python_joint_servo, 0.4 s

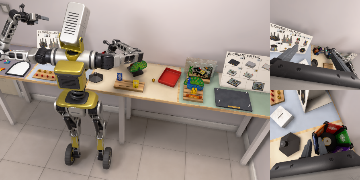R joints 67 43 -81 90 -85 57 -43, 493 -100 115, 8 55 -83, 99 -15 0, 22. L joints 5 83 59 124 -66 86 40, 325 308 529, 74 -45 -51, -26 -88 40, 110. Torso joints 462. Base. Camera -1220 -496 1376, 73 5 -69, 9 -100 3
right.servo_j([1.168, 0.742, -1.406, 1.564, -1.478, 0.991, -0.743])
right.gripper.move(0.022)
left.servo_j([0.082, 1.446, 1.027, 2.171, -1.152, 1.500, 0.704])
left.gripper.move(0.110)
torso.move(0.462)
base.move(0.000, 0.000, 0.000)

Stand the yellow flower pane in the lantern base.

right.servo_j([1.196, 0.757, -1.394, 1.593, -1.469, 1.020, -0.718])
left.servo_j([0.082, 1.446, 1.027, 2.171, -1.152, 1.501, 0.704])
